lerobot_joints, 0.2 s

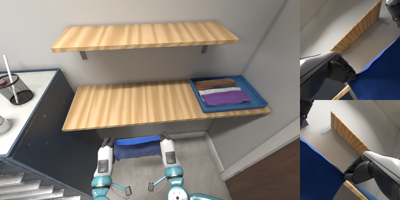R joints 8 26 -67 100 -89 -69 106, 412 -94 24, 86 -1 -52, 52 0 86, 0, tips 15 39 125, 21 49 125, 7 46 125. L joints 4 30 -62 103 -92 -65 109, 410 120 24, 86 -1 -52, -52 1 -86, 0, tips 14 -40 125, 20 -50 126, 5 -47 126. Torso joints 328. Base. Camera 140 -9 562, 67 -8 -74, -12 -99 0
{"right_j1.pos": 8.4, "right_j2.pos": 25.8, "right_j3.pos": -67.5, "right_j4.pos": 100.4, "right_j5.pos": -89.4, "right_j6.pos": -69.5, "right_j7.pos": 105.8, "right_grip.pos": 0, "right_thumb_x.pos": 14.6, "right_thumb_y.pos": 39.0, "right_thumb_z.pos": 124.5, "right_index_x.pos": 20.5, "right_index_y.pos": 48.8, "right_index_z.pos": 125.1, "right_middle_x.pos": 6.5, "right_middle_y.pos": 46.3, "right_middle_z.pos": 125.2, "left_j1.pos": 4.5, "left_j2.pos": 30.0, "left_j3.pos": -62.4, "left_j4.pos": 103.1, "left_j5.pos": -91.8, "left_j6.pos": -64.6, "left_j7.pos": 109.1, "left_grip.pos": 0, "left_thumb_x.pos": 14.0, "left_thumb_y.pos": -40.0, "left_thumb_z.pos": 125.1, "left_index_x.pos": 20.3, "left_index_y.pos": -50.5, "left_index_z.pos": 125.5, "left_middle_x.pos": 4.7, "left_middle_y.pos": -47.3, "left_middle_z.pos": 125.6, "t1.pos": 327.5, "forward.pos": 0.0, "left.pos": 0.0, "turn_left.pos": 0.0}

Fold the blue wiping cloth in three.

{"right_j1.pos": 8.3, "right_j2.pos": 27.2, "right_j3.pos": -64.9, "right_j4.pos": 108.6, "right_j5.pos": -82.8, "right_j6.pos": -67.1, "right_j7.pos": 97.1, "right_grip.pos": 0, "right_thumb_x.pos": 17.9, "right_thumb_y.pos": 64.1, "right_thumb_z.pos": 114.1, "right_index_x.pos": 19.2, "right_index_y.pos": 32.0, "right_index_z.pos": 117.2, "right_middle_x.pos": 5.0, "right_middle_y.pos": 38.4, "right_middle_z.pos": 120.3, "left_j1.pos": 4.4, "left_j2.pos": 31.3, "left_j3.pos": -59.7, "left_j4.pos": 111.1, "left_j5.pos": -84.2, "left_j6.pos": -61.9, "left_j7.pos": 100.4, "left_grip.pos": 0, "left_thumb_x.pos": 17.5, "left_thumb_y.pos": -66.4, "left_thumb_z.pos": 113.7, "left_index_x.pos": 19.4, "left_index_y.pos": -33.8, "left_index_z.pos": 117.8, "left_middle_x.pos": 5.0, "left_middle_y.pos": -38.7, "left_middle_z.pos": 120.9, "t1.pos": 327.6, "forward.pos": -0.1, "left.pos": -0.2, "turn_left.pos": 0.0}
